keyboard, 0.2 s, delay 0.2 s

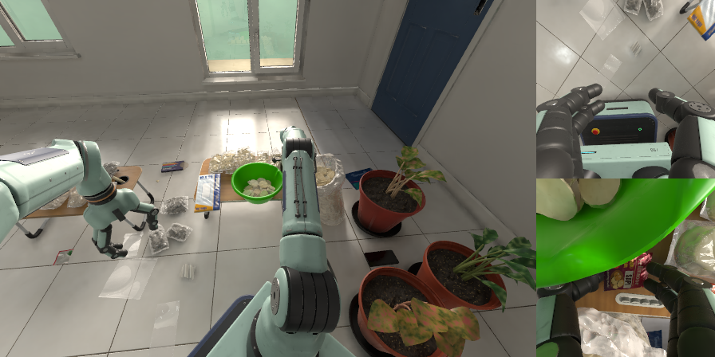R 104 831 872, 0 100 0, -11 0 99, 64, tips 0 -43 176, 15 43 178, -15 42 178. L -383 547 329, 0 100 0, 64 0 77, 75, tips 0 50 177, 15 -48 178, -15 -48 178. Camera 1098, 0 69 72, 100 0 0

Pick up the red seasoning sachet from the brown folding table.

R> d1 r1 w1 x11 thumb 0 1 0 index 0 -2 0 middle 0 -2 0
